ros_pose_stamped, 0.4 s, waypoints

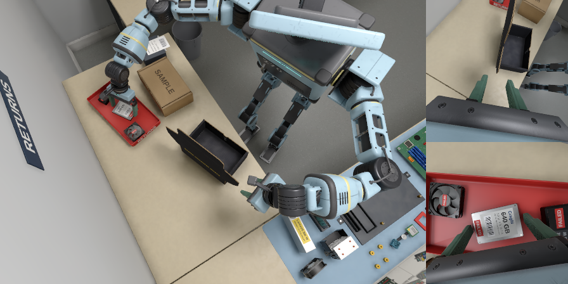R 608 -484 843, 30 9 -95, 25 -97 -1, 110. L 579 181 1075, 1 -52 -85, -100 -1 -1, 40. Base. Camera 789 204 1958, -27 -23 -94, -65 76 0
right_pose: {position: {x: 0.6075, y: -0.4838, z: 0.8429}, orientation: {x: -0.980, y: -0.123, z: -0.154, w: 0.025}}
right_gripper: {position: 0.1100}
left_pose: {position: {x: 0.5794, y: 0.1811, z: 1.0749}, orientation: {x: 0.684, y: -0.678, z: 0.194, w: 0.187}}
left_gripper: {position: 0.0404}
base: {forward: 0.0000, left: 0.0000, turn_left: 0.000}

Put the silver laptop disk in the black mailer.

right_pose: {position: {x: 0.6075, y: -0.4837, z: 0.8369}, orientation: {x: -0.980, y: -0.123, z: -0.157, w: 0.024}}
left_pose: {position: {x: 0.5790, y: 0.1815, z: 1.0751}, orientation: {x: 0.684, y: -0.678, z: 0.195, w: 0.187}}
base: {forward: -0.0001, left: 0.0001, turn_left: 0.000}
